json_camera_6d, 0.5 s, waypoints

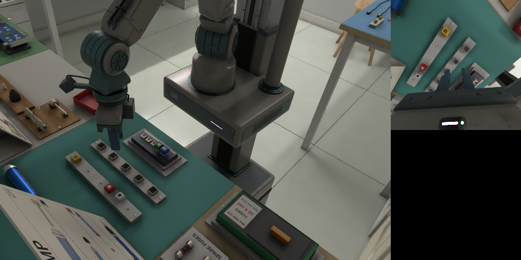R -183 22 756, -7 74 67, -2 -67 74, 27. Camera 610, 7 -74 -67
{"arm": {"position": [-0.183, 0.022, 0.756], "rotation": [-0.997, -0.038, -0.061, -0.019, -0.675, 0.738], "gripper": 0.027}}

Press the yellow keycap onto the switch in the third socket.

{"arm": {"position": [-0.276, 0.043, 0.751], "rotation": [-0.721, 0.430, -0.543, -0.689, -0.527, 0.498], "gripper": 0.026}}
